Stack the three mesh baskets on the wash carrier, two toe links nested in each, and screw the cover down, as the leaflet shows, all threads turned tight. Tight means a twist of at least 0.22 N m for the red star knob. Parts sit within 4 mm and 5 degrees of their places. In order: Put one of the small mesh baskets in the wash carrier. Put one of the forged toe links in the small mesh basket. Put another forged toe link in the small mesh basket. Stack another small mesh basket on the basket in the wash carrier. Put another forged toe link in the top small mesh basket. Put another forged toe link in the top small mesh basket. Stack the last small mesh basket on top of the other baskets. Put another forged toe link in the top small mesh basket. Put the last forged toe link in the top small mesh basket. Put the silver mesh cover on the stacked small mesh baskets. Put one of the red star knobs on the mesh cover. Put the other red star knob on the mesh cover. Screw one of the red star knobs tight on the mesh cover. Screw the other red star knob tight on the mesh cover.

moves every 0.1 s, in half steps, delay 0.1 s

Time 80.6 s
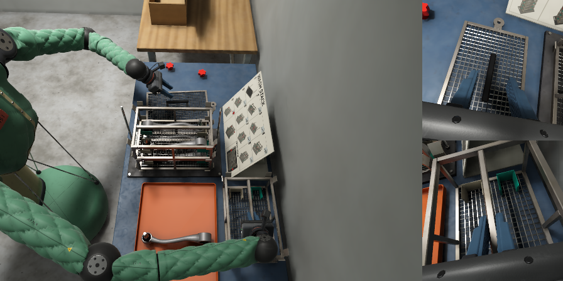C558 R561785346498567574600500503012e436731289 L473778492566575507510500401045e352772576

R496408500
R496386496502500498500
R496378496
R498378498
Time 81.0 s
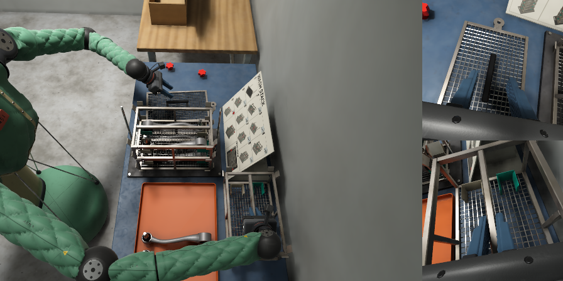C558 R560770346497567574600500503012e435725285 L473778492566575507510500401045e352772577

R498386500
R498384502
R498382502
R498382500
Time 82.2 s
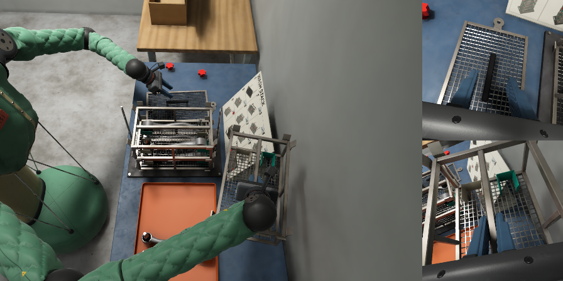C558 R549711350517567572597499477012e424700264 L472778492566574506510500401045e352772577

R423494527500540502500
R421494527500540502500
R419494527500540500500
R419494527502540500500
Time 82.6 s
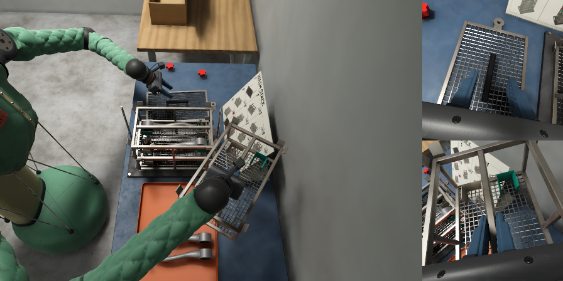C558 R534711356540567562584500446012e410698249 L473778492566575507510500401045e352772576

R420494527502540502500
R422494527502540502500e483482487
R420494527502540500500e487484491
R420494527502538500500e500488502
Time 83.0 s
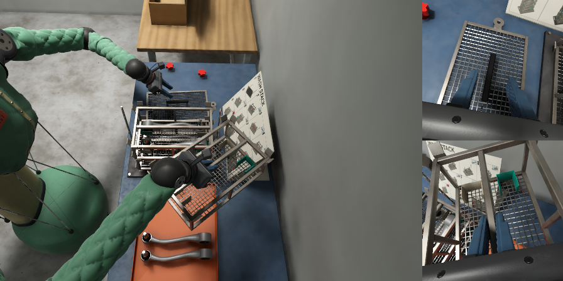C558 R517711361559567545561499421012e402693242 L473778492566575507510500401045e352772576

R418498527500540502500e513494511
R420494529500540502500e523492519
R416496531502542500500e532494526
R420500539502540500500e544490537
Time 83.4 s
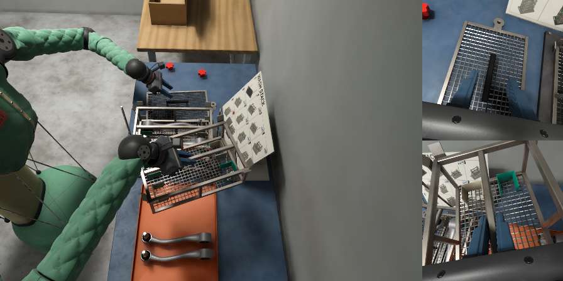C558 R501712366571567523532499405012e402690243 L473778492566575507510500401045e352772576

R430496560502532500500e564484558
R445494584500524500500e581482575
R466498600500514502500e590488593
R483494609e584490593
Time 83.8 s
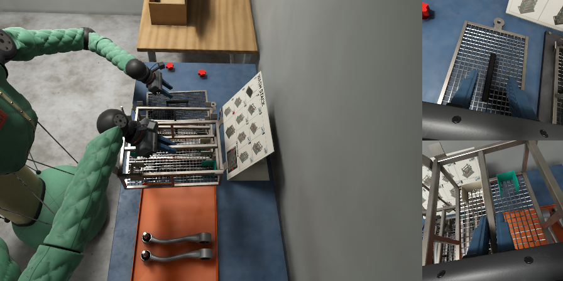C558 R486712377575566503505500400012e414686254 L473778492566574507510500401045e352772576

R491494609500498500500e578496597
R491492607e572494600
R493494607e566494600
R493494607e560494602
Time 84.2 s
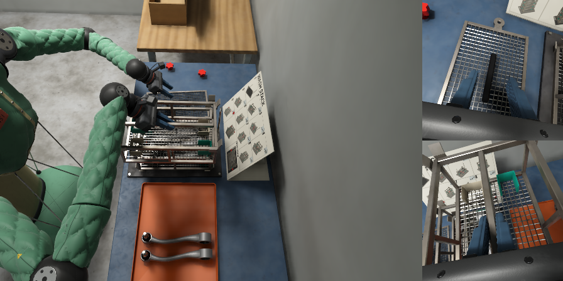C558 R484713400574567501502500400012e431684275 L473779493566575507510500401045e352772576

R492506599e552500595
R493516583e543514585
R495526554e530522558
R495530524e514520525
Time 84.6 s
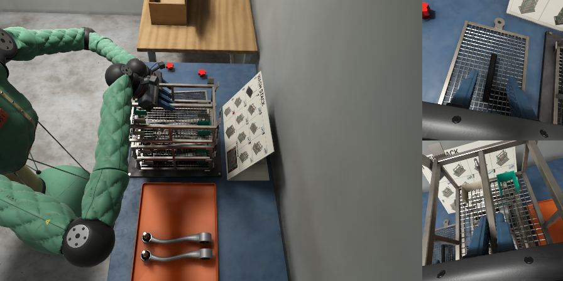C558 R483715422574567502502500400012e442683295 L473779493566575506510499401045e352772576

R496520502
hold
hold
hold
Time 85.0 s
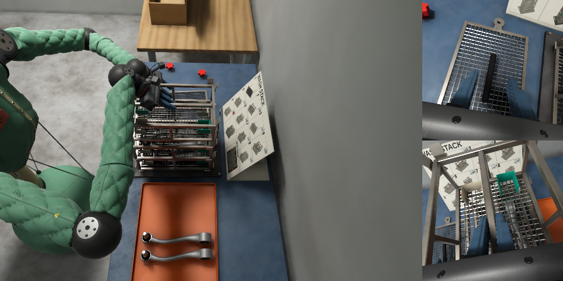C558 R483720425574567502503500400012e444685299 L473778493566574506510500401045e352772576

hold
hold
R498492496
R498492494
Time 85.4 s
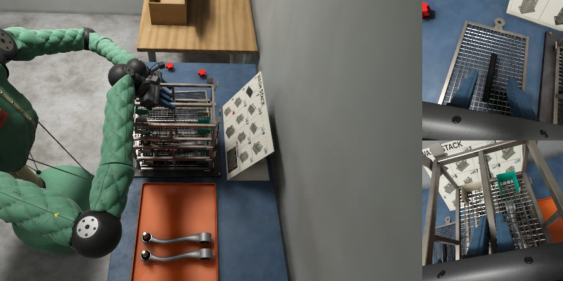C558 R483720426574567502503500400012e444685299 L473779493566575506510499401045e352772576

hold
hold
hold
R496510496500500498500
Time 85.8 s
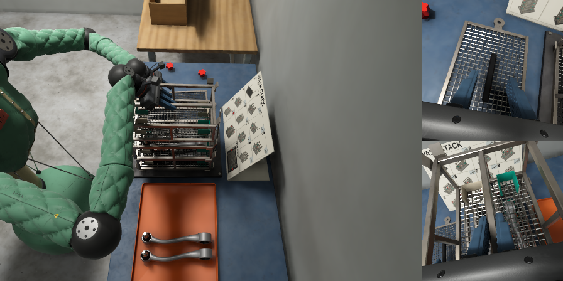C558 R483720425574567502503500400012e443686298 L473779493566575506510499401045e352772576

R496526496500500496500
R496530496
R494522496
R494522496
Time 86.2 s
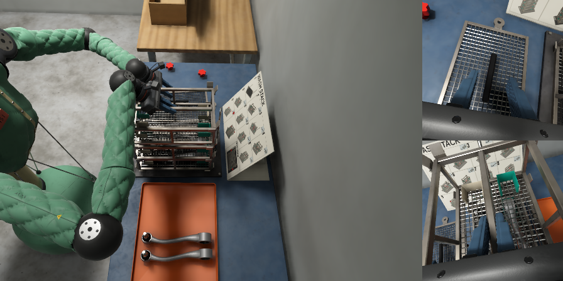C558 R483727425575566502503500400012e444689298 L473779493566575506510499401045e352772576

R496518498
R496508498
hold
hold
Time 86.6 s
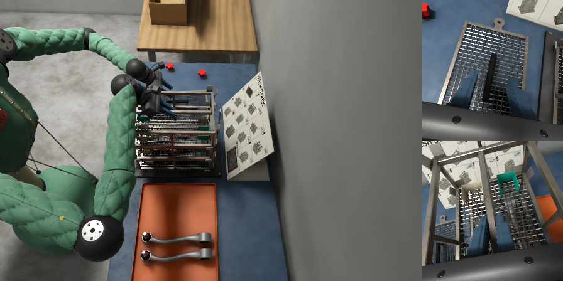C558 R483731425575566502503500400012e444692298 L473778493566575506510499401045e352772576

R498498498500500500522
hold
hold
hold
R498486498e500492500
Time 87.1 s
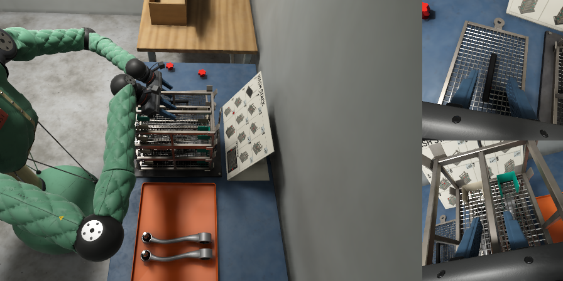C558 R483731425575566502503500400034e444692298 L472778493566574506510499401045e352772576

R498462498e500480502 Le504500496
R497438486500500502500e495476490
R500424466500500506500e484466469
R500444438501498512500
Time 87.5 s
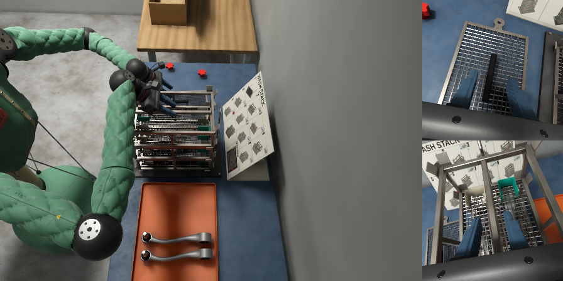C558 R483724424575567502503500400034e443687297 L473778493566575506510499401045e352771576

R503474412499498516500
R504498396499496520500
R503514394499496522500e448518411
R503520394499498522500e444516411
